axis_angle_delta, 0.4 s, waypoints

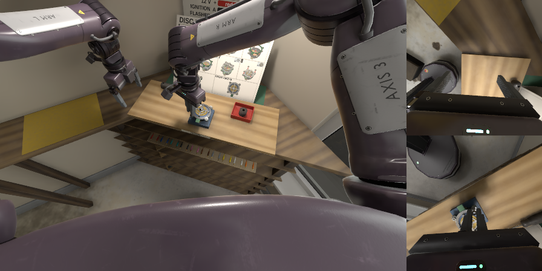R 532 7 97, 0 1 -100, 72 69 1, 9. L 625 248 114, 0 0 -100, 92 -40 0, 110. Base. Camera 125 -5 590, 50 -5 -86, -9 -100 0

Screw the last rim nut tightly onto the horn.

right position: 0.0 -0.1 -0.3; rotation: -0.56 -0.03 -0.83 0.1; gripper: 0.0
left position: 0.0 0.0 0.0
base: 0.0 0.0 0.0
